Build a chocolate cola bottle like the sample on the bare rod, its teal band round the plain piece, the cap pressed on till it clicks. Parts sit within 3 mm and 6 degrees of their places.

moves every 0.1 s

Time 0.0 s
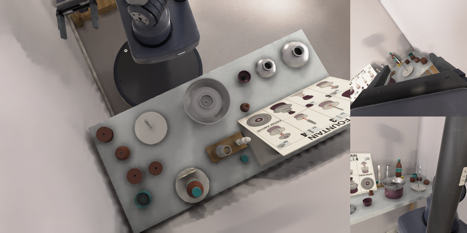C581 R424692346518507402407533485110e448613388

R500500499500500500466
R503502491503499501500
R507504479507498502500
R511506466511497504500
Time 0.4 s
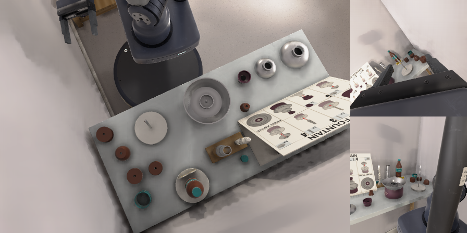C581 R426693341519512403406532486090e451612385

R513509457515496507500
R515512452516497508500
R516513450516498509500
R515512449515500509500
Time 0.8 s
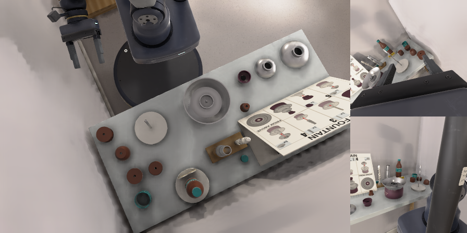C581 R433699319521539410403523488076e467608376

R514511449513501509500
R514511449511503507500
R514511448510505505500
R513511448509507503500
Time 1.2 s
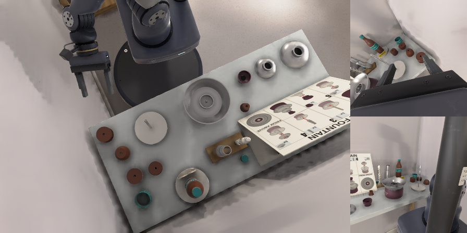C581 R439704296512555417401515495076e476608376

R513511449508509502500
R513511449507512502500
R513510448507514502500
R513510449507516501500
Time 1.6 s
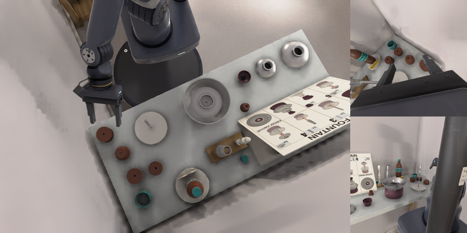C581 R445709274496564424402512515076e472608370

R513511449506517501500
R513513450505518501500
R514515452504519501500
R517519455504519501500
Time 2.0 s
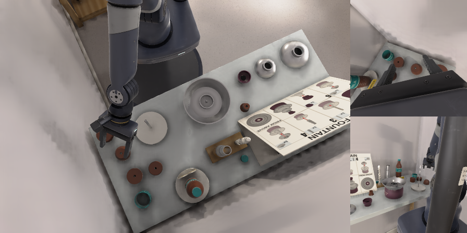C581 R451715253475570433410508542076e472611351

R519523459505518502500
R522529466505516502500
R524534472505514502500
R521531480503510502500
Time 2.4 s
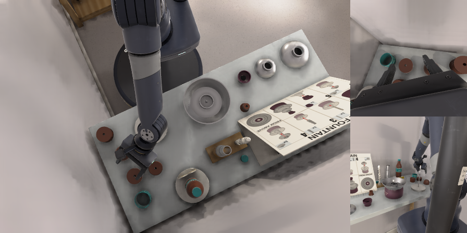C581 R459727240460573445421502561076e479621328

R517525487501505501500
R510514494
R504505498
hold
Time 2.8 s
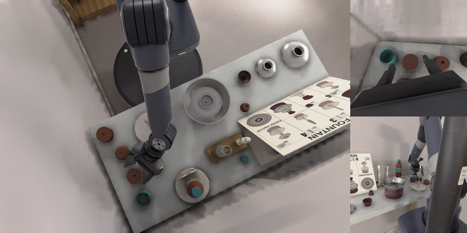C581 R465734236456573448423500564076e483627320

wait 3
R499499501
hold
hold
R499501501
R497510498500499500500
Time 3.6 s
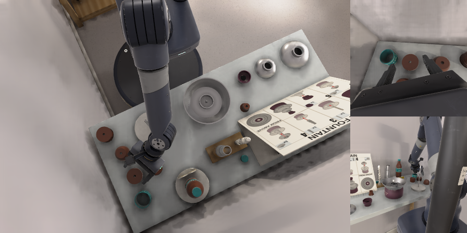C581 R464734236457573448423501564076e482627320

R495521494
R494525491500499501500
R494524491
R494520494500499500500
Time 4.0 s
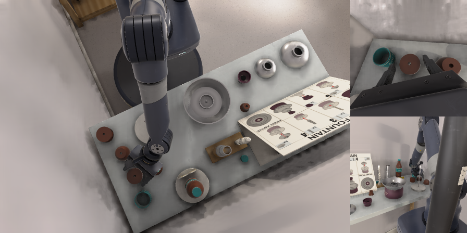C581 R462744232457573447422500563076e482634313

R495514496
R497506498
hold
hold
hold
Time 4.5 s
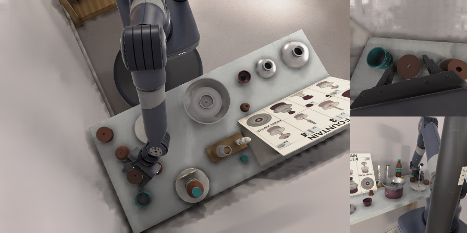C581 R461748231457573447422500563076e481636310

hold
R500499501500500500460
R500499501500500500460
R500499501500500500460
R499500500500500500460
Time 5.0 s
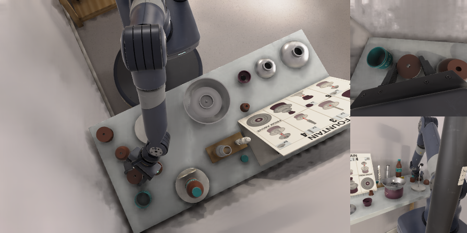C581 R461748231457573447422500563057e481636310

R499500500500500500490
R500500501500500500490
R501492502500500500490
R502479504
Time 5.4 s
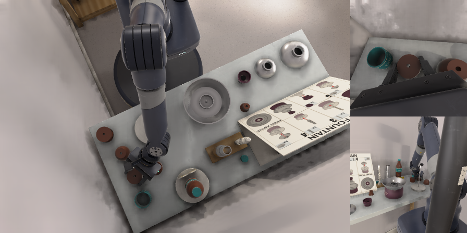C581 R461747231457573447422500563056e481636311

R503463506498497499500
R505451509495492499500
R507446512493486498500
R508445516491481498500
